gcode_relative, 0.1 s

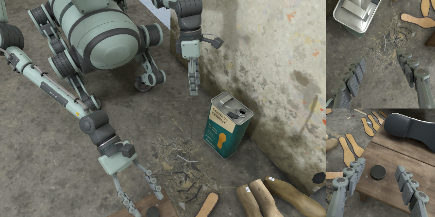R 788 -145 274, 82 15 -56, 17 -98 0, 60. L 548 164 333, 32 -3 -95, 72 -64 27, 61. Camera 992 -207 915, -55 31 -78, 50 87 -1

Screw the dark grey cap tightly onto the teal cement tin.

T1 G91 G1 X2.3 Y0.4 Z-8.2 A0.0 B0.0 C0.0 S49.8
T2 G91 G1 X0.0 Y0.1 Z0.0
